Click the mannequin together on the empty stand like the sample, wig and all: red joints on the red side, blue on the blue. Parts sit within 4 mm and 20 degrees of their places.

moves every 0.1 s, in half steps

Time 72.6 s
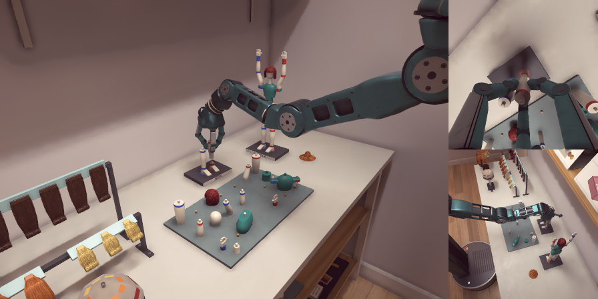C525 R486622509495599511594509466016t500483651i514508651m486508651e548572447

R502512500
R502512500502500500500
R500510500
R500510500
R500510498
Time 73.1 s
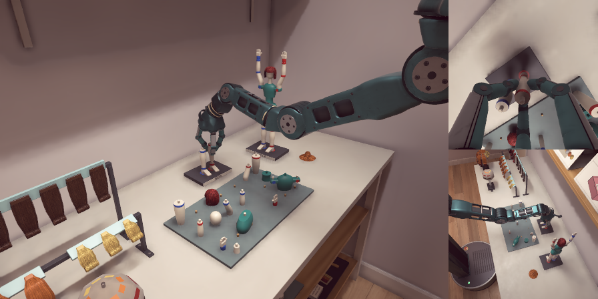C525 R486625509495599512594509466016t500483651i514508651m486508651e549574446

R500508500
R500508500
Rt500520489i476485483m524485483
hold
hold
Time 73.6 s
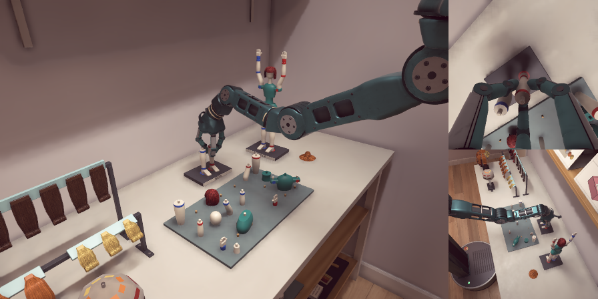C525 R486626509495599512594509466016t500483651i514508651m486508651e549574446

R500508500
R500516500
R500518500
R502520500500500500500
R500520500
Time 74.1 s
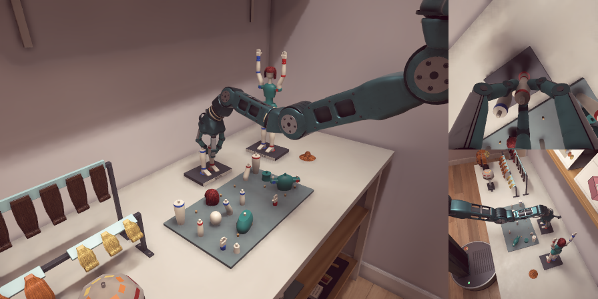C525 R486627509494599513594510466016t500483651i514508651m486508651e549574446

hold
hold
R500506500
R500496500
R500494502
